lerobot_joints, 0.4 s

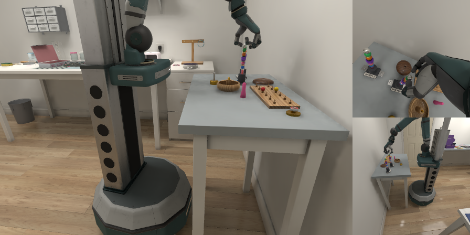R joints -15 4 121 28 24, 497 142 955, -18 20 -96, 98 -8 -20, 15, tips 17 26 106, 17 68 107, 7 43 74. Torso joints 526. Base. Camera 477 -845 1033, -27 88 -39, 96 28 -3
{"j1.pos": -14.5, "j2.pos": 4.0, "j3.pos": 120.6, "j4.pos": 28.2, "j5.pos": 23.8, "grip.pos": 16, "thumb_x.pos": 17.1, "thumb_y.pos": 25.8, "thumb_z.pos": 106.2, "index_x.pos": 17.3, "index_y.pos": 68.3, "index_z.pos": 107.3, "middle_x.pos": 6.5, "middle_y.pos": 43.4, "middle_z.pos": 74.3, "t1.pos": 525.6, "forward.pos": 0.0, "left.pos": 0.0, "turn_left.pos": 0.0}

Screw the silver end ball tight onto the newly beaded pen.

{"j1.pos": -15.5, "j2.pos": 4.8, "j3.pos": 118.9, "j4.pos": 29.3, "j5.pos": 8.1, "grip.pos": 15, "thumb_x.pos": 17.1, "thumb_y.pos": 26.0, "thumb_z.pos": 106.4, "index_x.pos": 17.3, "index_y.pos": 68.1, "index_z.pos": 107.2, "middle_x.pos": 6.5, "middle_y.pos": 43.4, "middle_z.pos": 74.4, "t1.pos": 525.6, "forward.pos": 0.1, "left.pos": 0.0, "turn_left.pos": 0.0}
